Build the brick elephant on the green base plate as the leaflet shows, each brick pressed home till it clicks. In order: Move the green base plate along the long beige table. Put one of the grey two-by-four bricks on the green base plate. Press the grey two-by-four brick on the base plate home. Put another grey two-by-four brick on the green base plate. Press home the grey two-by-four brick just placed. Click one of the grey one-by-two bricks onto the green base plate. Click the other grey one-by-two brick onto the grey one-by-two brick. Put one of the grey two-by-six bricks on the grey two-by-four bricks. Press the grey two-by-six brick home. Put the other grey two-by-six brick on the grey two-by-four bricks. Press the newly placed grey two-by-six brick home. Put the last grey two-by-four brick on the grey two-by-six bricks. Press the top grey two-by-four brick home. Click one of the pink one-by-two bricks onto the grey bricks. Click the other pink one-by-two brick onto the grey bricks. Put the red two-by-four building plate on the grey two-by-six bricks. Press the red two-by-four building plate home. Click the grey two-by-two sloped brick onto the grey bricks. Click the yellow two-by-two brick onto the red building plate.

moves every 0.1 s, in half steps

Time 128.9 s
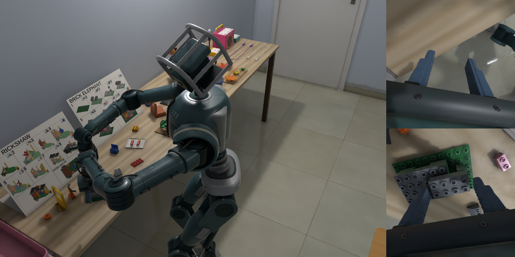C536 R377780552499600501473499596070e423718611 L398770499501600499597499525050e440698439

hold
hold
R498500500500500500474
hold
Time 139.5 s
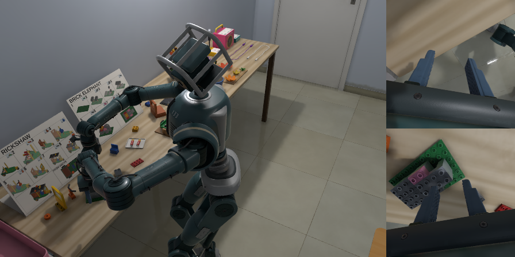C536 R381777562500600501515499599038e424717619 L398770499501600500597499525050e439698439

R556490587500568500500
R556490589499568498500
R556490589499568498500
R556490587500568498500
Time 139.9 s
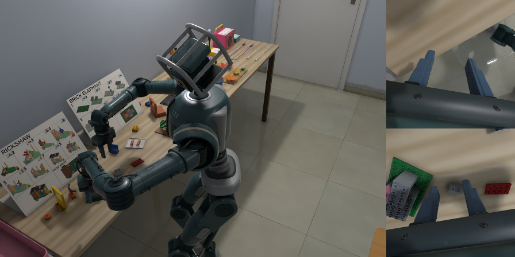C536 R393774580500600500560500580038e432717640 L398770499501600500597499525050e439698439

R556490587500566500500
R556492589500566498500
R556492589500568498500
R556490587500568498500
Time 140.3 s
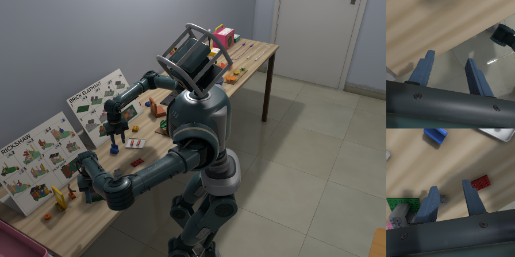C536 R405772597500600500590500543038e444716658 L398770499501600500597499525050e439698439

R556490587500568500500
R554490586500566500500
R556490587500566500500
R556490587500566498500
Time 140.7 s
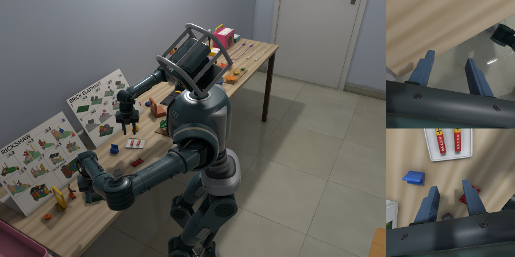C536 R417770615499600500600501496038e462713672 L398770499501600500597499525050e439698439

R554490586500566498500
R553492584500566500500
R553490582500564500500
R546492572500554498500
